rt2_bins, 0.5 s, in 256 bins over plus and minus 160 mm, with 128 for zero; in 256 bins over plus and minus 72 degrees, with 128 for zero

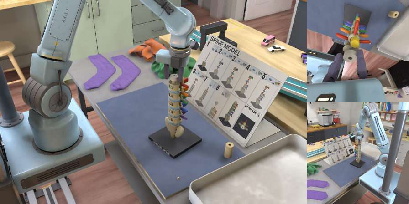R 476 -100 309, 0 0 -100, 59 -80 0, 38. Base. Camera -48 -874 871, 39 72 -58, 87 -49 -2

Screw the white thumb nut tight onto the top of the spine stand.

0 128 129 128 128 128 133 121 128 128 128
